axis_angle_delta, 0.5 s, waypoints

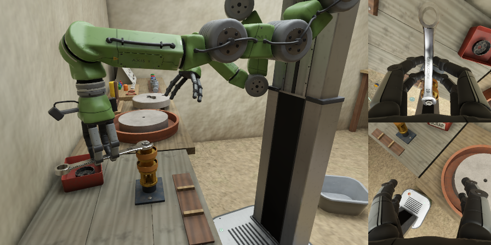R 328 -190 185, 45 34 -82, 50 -86 -9, 126, tips 18 -74 147, 18 74 147, -18 74 147, -18 -74 147. L 669 151 154, -2 6 -100, 22 -97 -7, 12, tips 19 12 144, 18 -16 145, -18 -17 145, -18 12 144. Base. Camera 671 680 425, -35 -87 -36, -93 37 -1

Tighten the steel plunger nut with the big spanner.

right position: 0.0 -0.1 0.0; rotation: 0.92 -0.38 -0.09 0.2
left position: 0.2 -2.4 0.0; rotation: 0.03 0.00 -1.00 9.3; gripper: 0.0; thumb: 0.0 -2.7 -1.7; index: 0.0 4.6 -3.2; middle: 0.0 4.5 -3.2; ring: 0.0 -4.0 -2.9
base: 0.0 0.0 0.0
